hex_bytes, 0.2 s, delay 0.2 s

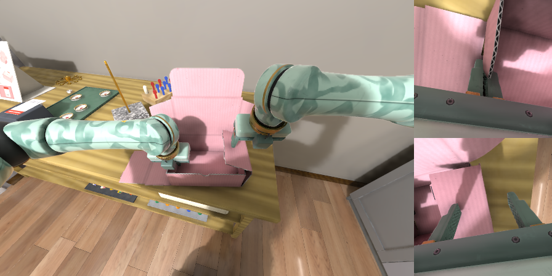R 121 300 269, 0 94 34, 100 0 -1, 76. L -105 408 276, 1 95 30, 100 -1 -2, 3. Base. Head 0 46. Camera 427, 0 72 70, 100 0 0

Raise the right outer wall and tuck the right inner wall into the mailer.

7B37E08DF8008008004FD800800800800800800FFF800800800800800
